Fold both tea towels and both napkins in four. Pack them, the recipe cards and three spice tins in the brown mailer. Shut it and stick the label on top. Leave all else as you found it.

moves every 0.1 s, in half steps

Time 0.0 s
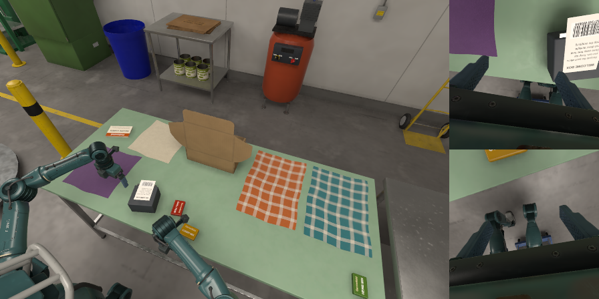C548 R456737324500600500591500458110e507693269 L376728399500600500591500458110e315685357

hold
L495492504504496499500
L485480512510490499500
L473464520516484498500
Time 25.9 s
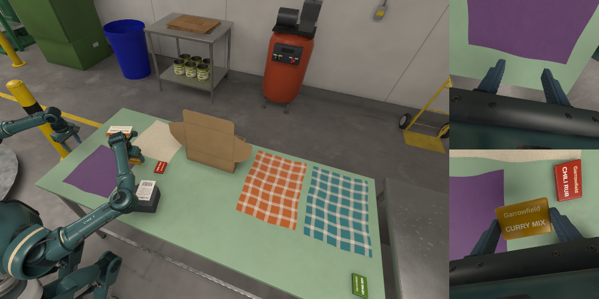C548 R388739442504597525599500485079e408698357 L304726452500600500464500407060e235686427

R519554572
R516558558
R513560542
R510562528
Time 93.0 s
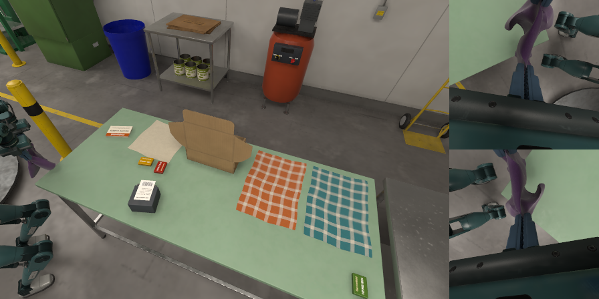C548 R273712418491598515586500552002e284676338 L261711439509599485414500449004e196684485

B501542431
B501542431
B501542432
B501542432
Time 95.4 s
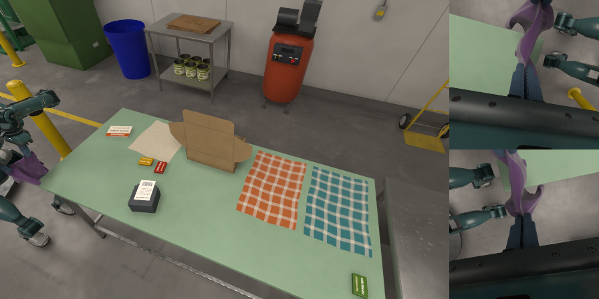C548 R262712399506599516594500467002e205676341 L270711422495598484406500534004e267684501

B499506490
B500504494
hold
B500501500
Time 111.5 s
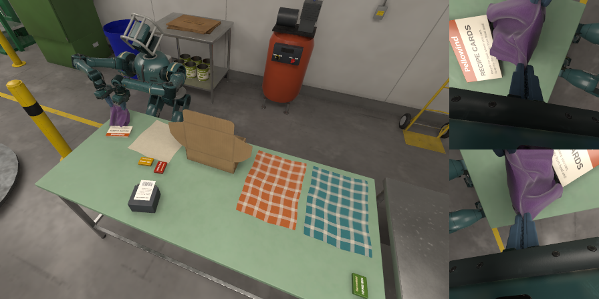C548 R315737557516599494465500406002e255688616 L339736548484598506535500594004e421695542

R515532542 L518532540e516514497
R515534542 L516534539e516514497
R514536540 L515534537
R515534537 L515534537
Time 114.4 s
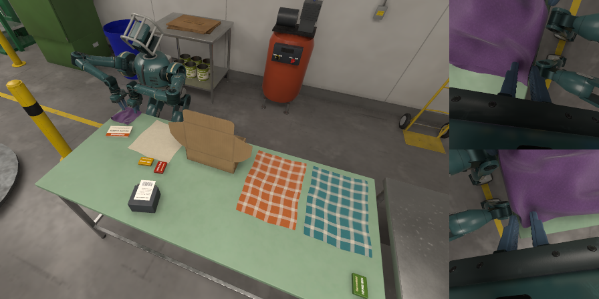C548 R324759579516598494464500407020e253686621 L347758570484599506535500594020e426704540

R498478501500500500510 L502480499500500500510
R494456502498500501524 L504458499500500500524
R492436503 L511438494499500498500
R488430502501500502500 L517432488498500494500
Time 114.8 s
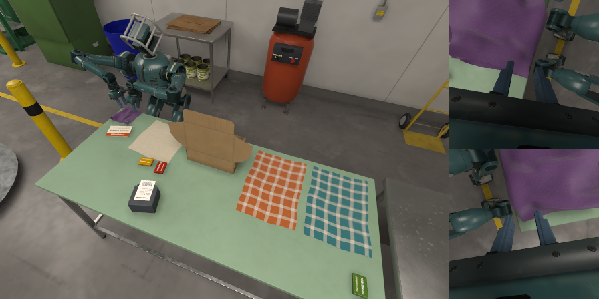C548 R323752579516598493464499407039e252683625 L348751570484599506536500593039e427700541

R483428493 L525430474497500491500
R478432486 L532434463496500489500e520460510
R472436476501498502500 L538440451496500489500e527464512
R470442468501498504500 L542444439494500489500
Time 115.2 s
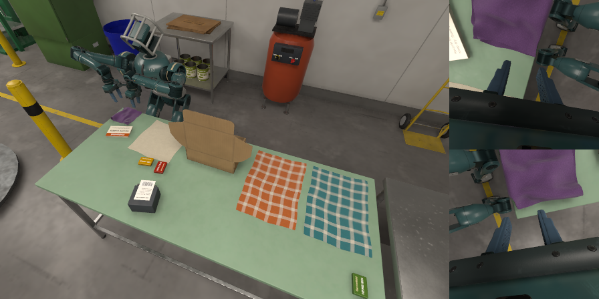C548 R318737577515599494465500406044e252679629 L354737563491600504536500593044e431692543

R466448457 L548450426496500489500
R463456454 L552456420496500489500
R467470461501500502500 L544470432497500491500
R477482472 L531482451495500493500
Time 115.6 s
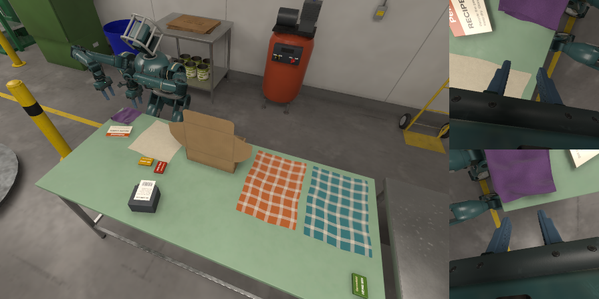C548 R311728568514599495465500406044e253678628 L365728548498600501536499593044e438690544

R488492485 L516492473
R495498493
Re503494501 L500500500
hold
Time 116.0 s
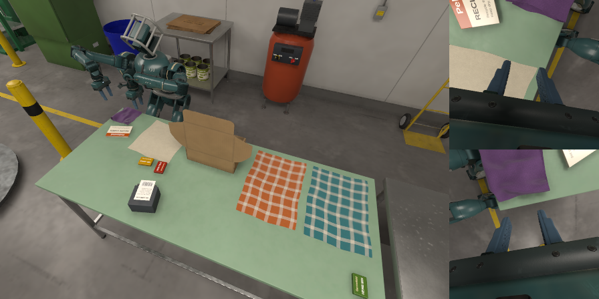C548 R309727566513599495465500406044e254678627 L367727544500600500536500593044e439690545

hold
hold
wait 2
L498500501
hold
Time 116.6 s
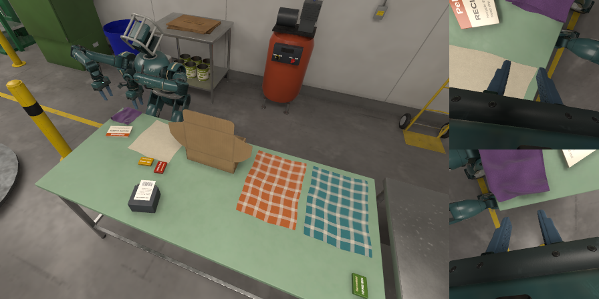C548 R309727566513599495465500406044e254677627 L367727545500600500536500593044e439690545

hold
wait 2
B500503500
B500508500
B500512500
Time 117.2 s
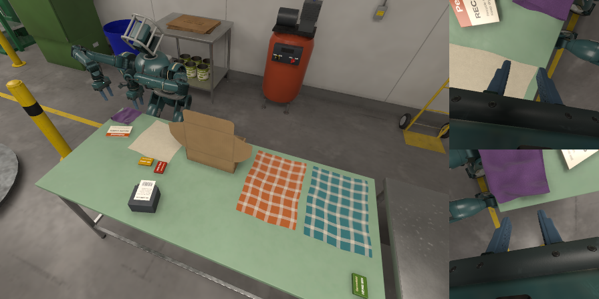C548 R311727565513599495465500406044e255677627 L368727544500600500536500593044e440690544

B500516500
B500520500
B501524500
B501527500
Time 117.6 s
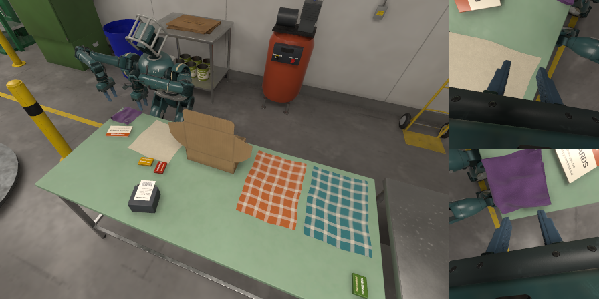C548 R319727562513599495465500406044e262677624 L376727541500600500536500593044e448690541

B501529500
B500532500
B500535501
B501537501
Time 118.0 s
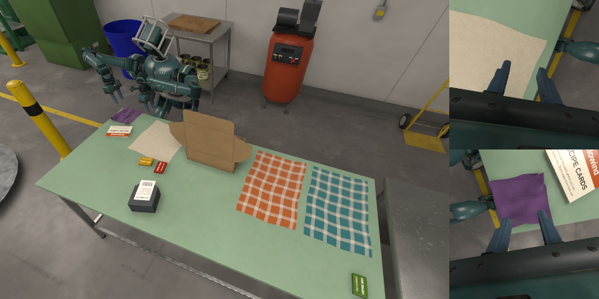C548 R332727557513599495465500406044e275677619 L389727536500600500536500593044e460690536

B501538500
B501539500
B501540500
B501541500
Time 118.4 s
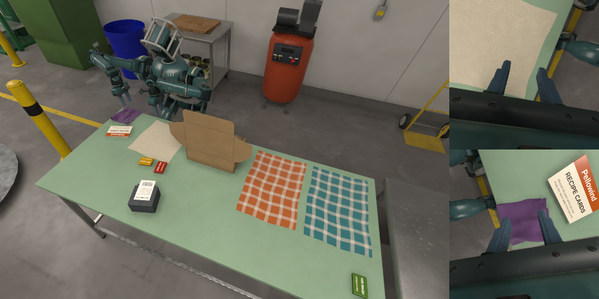C548 R347727551513599495465500406044e290677612 L404727529500600500536500593044e475690530

R500500500 B501540500
B500539500
B500538501
B501537501
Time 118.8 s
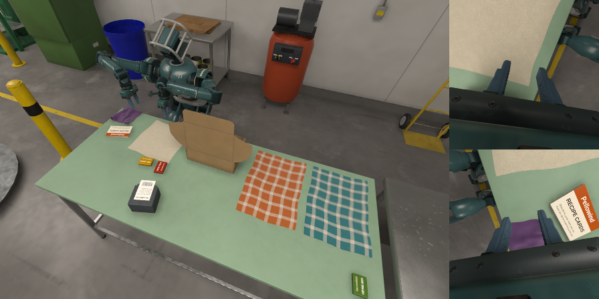C548 R362727545513599495465500406044e305677606 L420727523500600500535500594044e490690524

B501535500
B501533500
B500529500
B500526500
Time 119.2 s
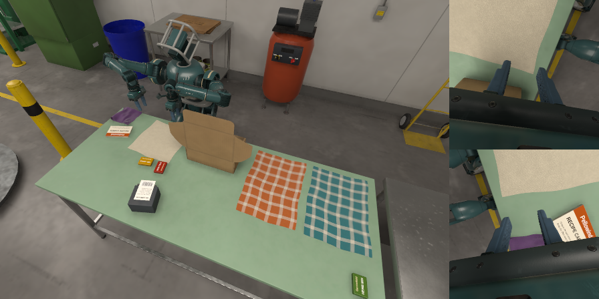C548 R375727540513599495465500406044e318677601 L432727518500600500535500594044e503690519

B500523500
B501520500
B501516500
B500512500
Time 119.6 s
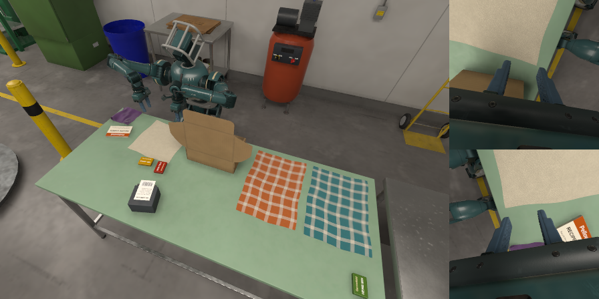C548 R382727537513599495465500406044e325677598 L439727515500600500535500594044e511690516

B500508500
hold
hold
hold
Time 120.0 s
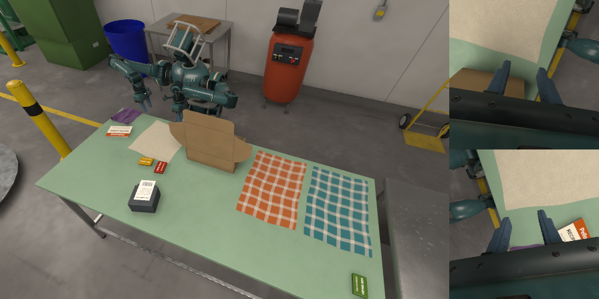C548 R383727536513599495465500406044e327677597 L440727515500600500535500594044e513690515

hold
hold
hold
R488512479502500506500 L492512477
R477522459503500509500 L482522455
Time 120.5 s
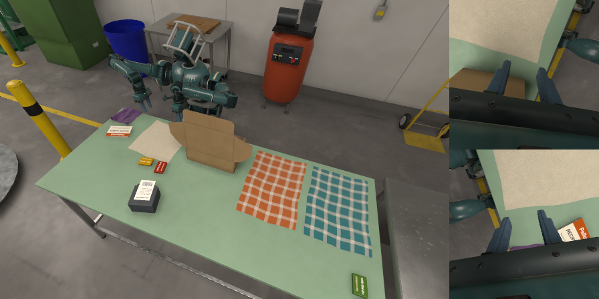C548 R382728535512599495465500406044e328677596 L440727514500600500535500593044e512691515

R471530447506500511500 L478530442
R469528447504502511500 L478528444
R469526449505502513500 L480528448
R473524452502500512500 L480526450
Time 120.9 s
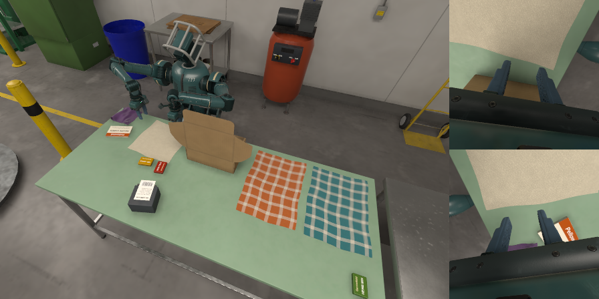C548 R376734524504600499464500407044e332679588 L435734502500600500535500594044e508694513

R485516469503500508500 L486516467
R494506489
R500500500
hold
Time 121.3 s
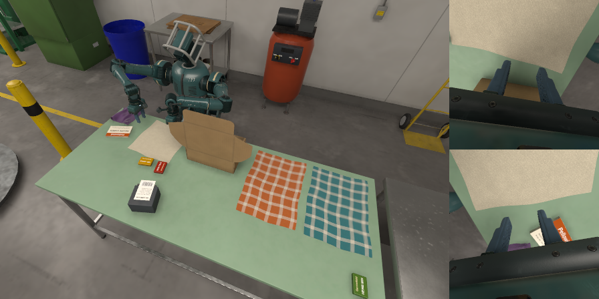C548 R374736520500600500464500407044e334679585 L434736498500600500535500594044e506695512

hold
hold
L502500499
hold
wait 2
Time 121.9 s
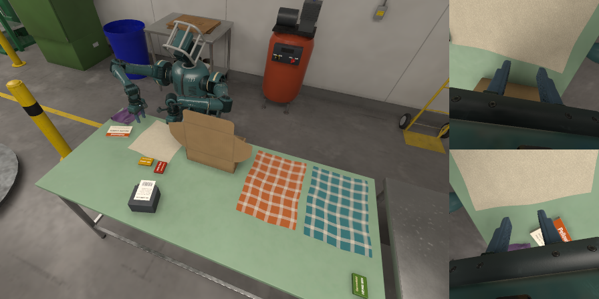C548 R374736520500600500464500407044e334679585 L434736497500600500535500594044e506695512

R499512496 L499512492
R499528492500502500500 L500526483500502500500
R498546488500504500500 L500544477502504499500e499518496
R497556486500506500500 L500554475502506499500e499520496
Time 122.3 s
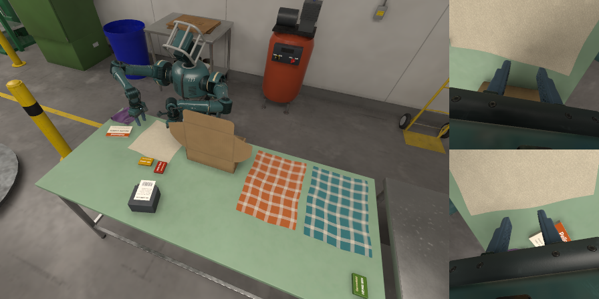C548 R374742519500600500463500407044e334682583 L434742494500600500537500593044e506698512

R496562489500506500500 L500560477500506500500e501526496
R497562491500506500500 L500560481500504500500e503526497
R498562494 L500560487500502500500
R499562496 L500558494
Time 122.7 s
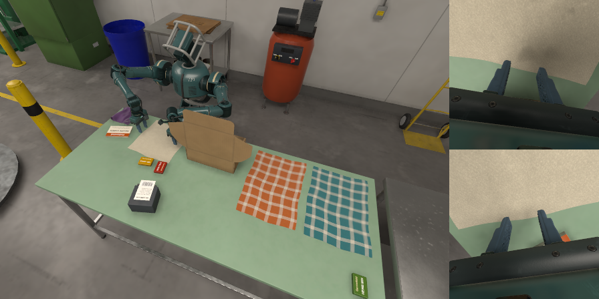C548 R373755517500600501460501409044e334687580 L434755490500600501540499592044e506703511

R499550498 L501548497
R500534500 L500532500
L500516500
R500504500
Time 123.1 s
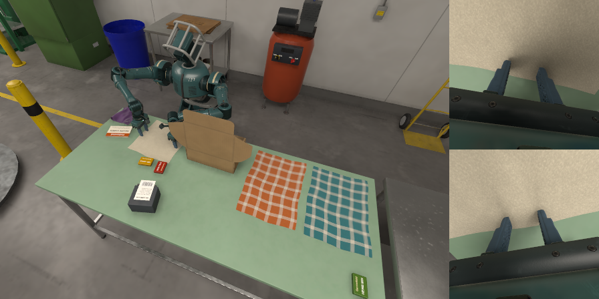C548 R373762517500600500460500408044e333690579 L434761490500600500540499592044e506707511

hold
hold
R500502500 L500500500
R500504500 L500504500
R500508500 L500508500
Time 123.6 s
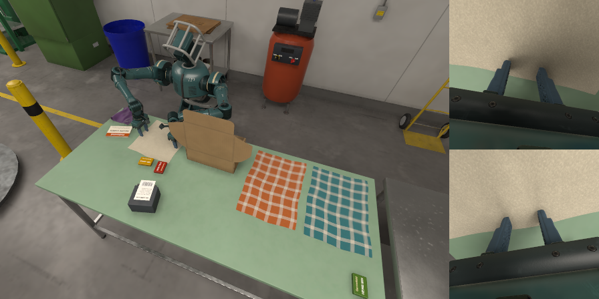C548 R373762517500600500460500408044e333690579 L434761490500600500540500592044e506707511

R500508500 L500510500
R500508500 L500508500
R500508500 L500508500
R500510500 L500510500
hold
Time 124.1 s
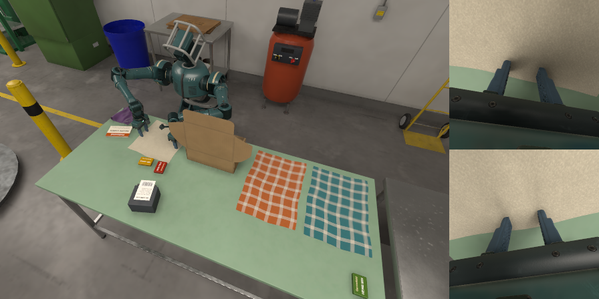C548 R373763517500600500460500408044e333691579 L434762490500600500540500592044e506708511

R500508500
hold
hold
hold
hold
L500508500
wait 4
R500508500500500500492 L500508500500500500493
hold
hold
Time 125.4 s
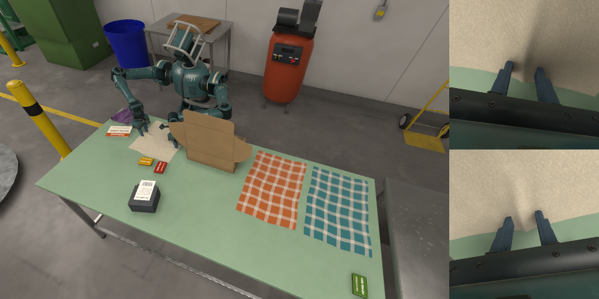C548 R373763517500600500460500408036e333691579 L434762490500600500540500592037e506708511

hold
R500508500500500500495 L499510498500500500494
hold
L499508498
hold
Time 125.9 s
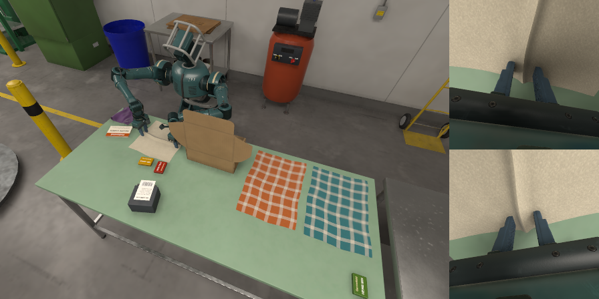C548 R373763517500600500460500408032e333691579 L434762490500600500540500592032e506708511

R497508499500500500493 L499508498500500500493
hold
hold
L500510500
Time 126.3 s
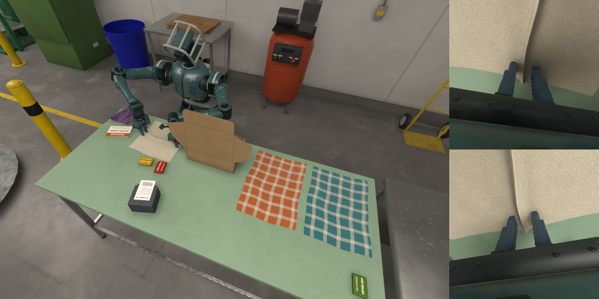C548 R373763517500600500460500408025e333691579 L434762490500600500540500592025e506708511

R500510500502500499494 L500510500500500500494
hold
R500508500 L501508497
hold
R500508500499500498494 L499510498502500499494
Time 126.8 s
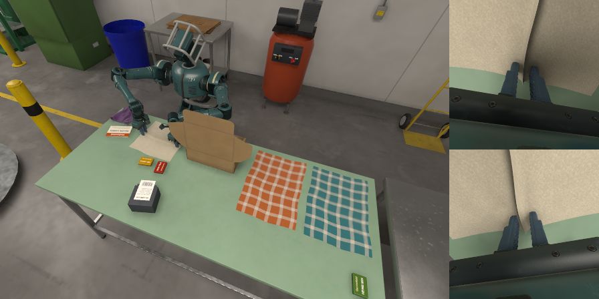C548 R373763517500600500460500408019e333691579 L434762490500600500540500592019e506708511

hold
L500508500
hold
R498510501500500500493 L500508500500500500493
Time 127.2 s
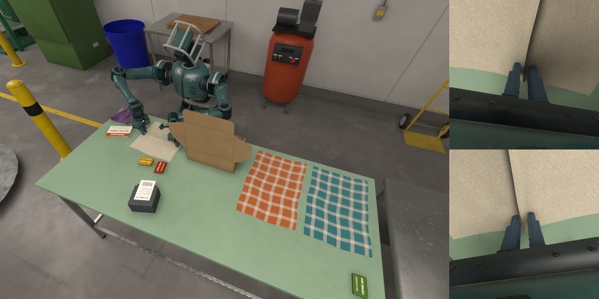C548 R373763517500600500460500408014e333691579 L434762490500600500540500592014e506708511

R498510501500500500493 L500510500500500500493
R497508499
hold
hold
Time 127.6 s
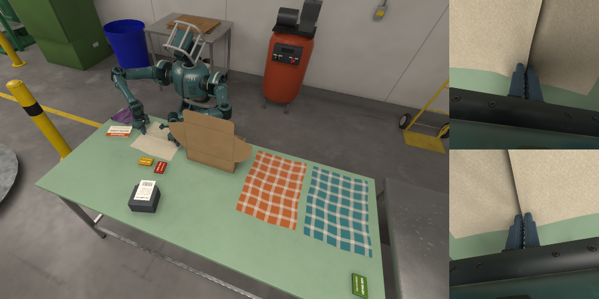C548 R373763517500600499460499408004e333691579 L434762490500600500540500592004e506708511

R500508500502500499495 L501508497
hold
R500510500
hold
L500510500
R500508500
hold
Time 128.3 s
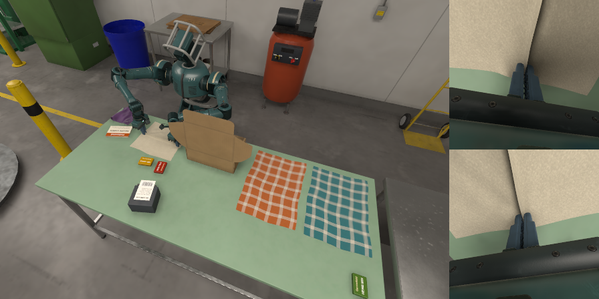C548 R373763517500600500460500408002e333691579 L434762490500600500540500592004e506708511

hold
hold
L502508499
hold
R500510500
hold
R500508500 L499510498
hold
hold
hold
R500510500 L502508499
hold
hold
R500508500
L499510498
hold
hold
hold
R500510500 L502508499
hold
hold
R500508500
L500510500
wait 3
R500510500
L502508499
hold
R500508500
L499510498
hold
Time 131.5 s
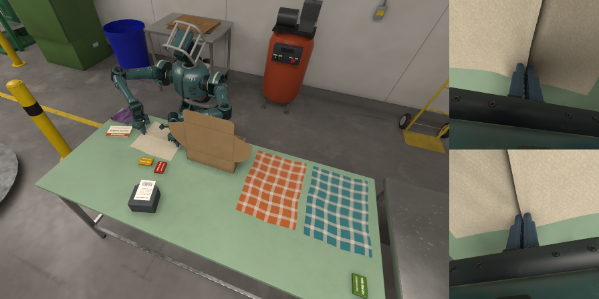C548 R373763517500600500460500408002e333691579 L434762490500600500540500592004e506708511

hold
L502508499
R500510500
hold
hold
R500508500 L500510500
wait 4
R500506500 L502506499500500500497
R500504500 L502504499
hold
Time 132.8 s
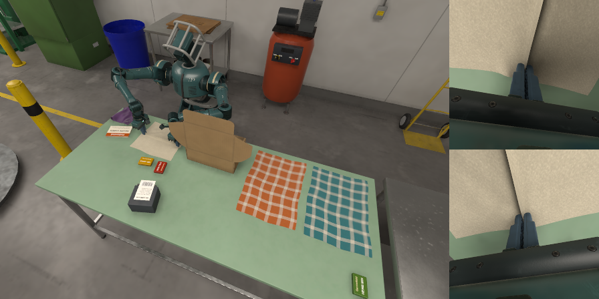C548 R373763517500600500460500408002e333691579 L434762490500600500540500592002e506708511

hold
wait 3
R500490500 L501490502
R501478502 L501476504
R501460502 L502458506
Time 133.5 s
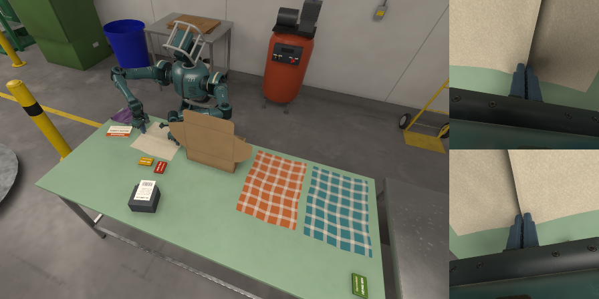C548 R373760517500600500460500408002e333690579 L434759491500600500540500592002e506707511

R501450504 L505448509
R503444501 L505442509
R503442501500498500500 L503442509500498500500
R501442502500496500500 L503442508502496499500
